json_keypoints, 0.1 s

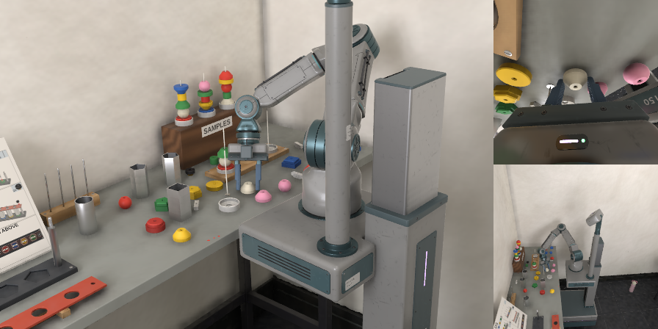R 381 -22 20, -27 33 -91, -79 -61 1, 45. Base. Camera -842 1127 789, 67 -63 -39, -70 -71 -5
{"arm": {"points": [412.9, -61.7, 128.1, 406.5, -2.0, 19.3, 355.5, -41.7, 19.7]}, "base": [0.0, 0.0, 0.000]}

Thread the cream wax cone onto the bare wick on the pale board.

{"arm": {"points": [418.2, -74.4, 152.0, 409.3, -17.5, 43.3, 365.3, -49.9, 43.6]}}
